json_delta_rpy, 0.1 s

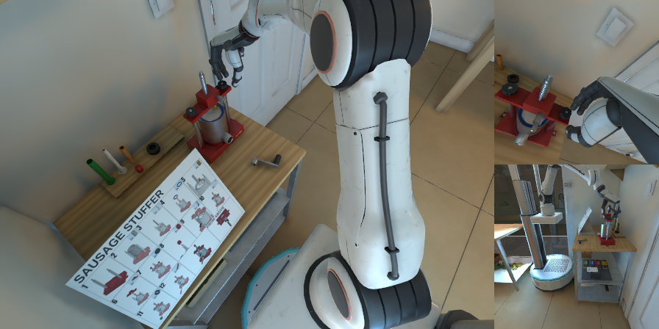R 680 -334 1012, -1 8 -100, 99 -11 -1, 38, tips 22 37 176, 34 97 178, 9 95 178, -14 57 94, -30 55 85. Base. Camera 162 151 1614, 36 -37 -86, -77 -63 -5

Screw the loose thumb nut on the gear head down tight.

{"arm": {"position": {"x": 4.9, "y": 18.1, "z": -0.2}, "rotation": {"roll": 0.1, "pitch": 0.0, "yaw": 0.2}, "grip": 0.27, "middle": {"middle_x": 0.2, "middle_y": 2.4, "middle_z": 0.1}}}
